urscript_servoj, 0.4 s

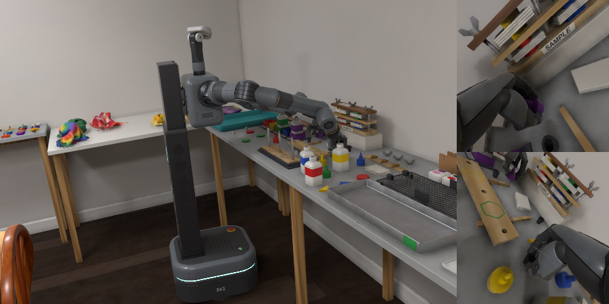R joints 54 94 -74 86 132 -41 -53, 555 -483 30, 0 0 -100, 79 62 0, 17, tips 16 28 123, 25 63 125, 6 60 124, -13 41 64. L joints 63 6 -64 70 23 -83 79, 636 -121 34, 0 0 -100, -99 -13 0, 29, tips 17 -24 123, 26 -69 125, 6 -70 125, -13 -40 61. Torso joints 586. Base. Camera -246 -2224 669, 17 94 -29, 97 -21 -10
servoj([0.9432, 1.6328, -1.2832, 1.5058, 2.3019, -0.7226, -0.9208]) # right
rq_move(211) # right
set_thumb([0.016, 0.028, 0.123]) # right
set_index([0.025, 0.063, 0.125]) # right
set_middle([0.006, 0.060, 0.124]) # right
set_ring([-0.013, 0.041, 0.064]) # right
servoj([1.0952, 0.1096, -1.1176, 1.2219, 0.3934, -1.4430, 1.3836]) # left
rq_move(179) # left
set_thumb([0.017, -0.024, 0.123]) # left
set_index([0.026, -0.069, 0.125]) # left
set_middle([0.006, -0.070, 0.125]) # left
set_ring([-0.013, -0.040, 0.061]) # left
set_torso([0.586])
set_base([0.000, 0.000, 0.0000])

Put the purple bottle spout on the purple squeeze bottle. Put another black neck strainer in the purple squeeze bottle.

servoj([0.9994, 1.7060, -1.2734, 1.6414, 2.2234, -0.7255, -0.7680]) # right
rq_move(250) # right
set_thumb([0.018, 0.040, 0.120]) # right
set_index([0.024, 0.054, 0.123]) # right
set_middle([0.006, 0.054, 0.123]) # right
set_ring([-0.013, 0.041, 0.060]) # right
servoj([1.0561, 0.3628, -0.9935, 1.5777, 0.5061, -1.4859, 1.1346]) # left
rq_move(218) # left
set_thumb([0.018, -0.034, 0.121]) # left
set_index([0.026, -0.064, 0.124]) # left
set_middle([0.006, -0.065, 0.123]) # left
set_ring([-0.013, -0.041, 0.057]) # left
set_base([0.000, 0.000, 0.0004])
